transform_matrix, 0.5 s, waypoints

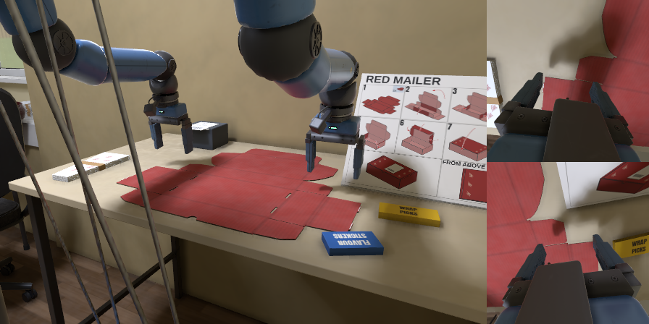R 557 -230 65, 14 1 -99, 0 -100 -1, 94. L 556 222 66, 14 1 -99, 0 -100 -1, 94. Base. Camera -219 -389 325, 85 43 -30, 45 -89 0
right matrix: 0.990 0.000 0.139 0.557 -0.001 -1.000 0.006 -0.230 0.139 -0.006 -0.990 0.065; gripper: 0.094
left matrix: 0.990 -0.004 0.138 0.556 -0.005 -1.000 0.010 0.222 0.138 -0.010 -0.990 0.066; gripper: 0.094
base: 0.000 0.000 0.000

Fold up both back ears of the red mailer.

right matrix: 0.990 0.000 0.139 0.556 0.000 -1.000 -0.001 -0.226 0.139 0.001 -0.990 0.067
left matrix: 0.990 -0.004 0.139 0.555 -0.004 -1.000 0.003 0.226 0.139 -0.003 -0.990 0.066
base: 0.000 -0.006 -0.008
